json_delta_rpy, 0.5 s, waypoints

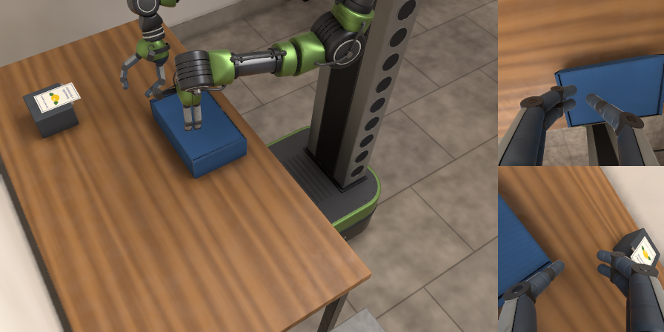R 580 -161 114, 62 19 -76, 72 -51 47, 48, tips 0 -33 145, 12 32 146, -12 32 147. L 530 70 165, 6 -1 -100, -26 -96 0, 13, tips 0 16 146, 12 -14 146, -12 -14 147. Base. Camera 857 865 1099, -32 -51 -80, -85 53 1

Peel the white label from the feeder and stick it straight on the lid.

{"right": {"position": {"x": 97.7, "y": -111.8, "z": -33.1}, "rotation": {"roll": -26.1, "pitch": -22.9, "yaw": 8.7}, "thumb": {"thumb_x": 0.0, "thumb_y": -0.2, "thumb_z": 0.0}, "index": {"index_x": 0.0, "index_y": 0.2, "index_z": 0.0}, "middle": {"middle_x": 0.0, "middle_y": -0.6, "middle_z": 0.0}}, "left": {"position": {"x": -1.1, "y": -0.1, "z": 0.3}, "thumb": {"thumb_x": 0.0, "thumb_y": -0.4, "thumb_z": -0.6}, "index": {"index_x": 0.0, "index_y": -0.4, "index_z": 0.1}, "middle": {"middle_x": 0.0, "middle_y": -0.4, "middle_z": 0.1}}, "base": {"forward": -0.1, "left": -0.1, "turn_left": 0.0}}
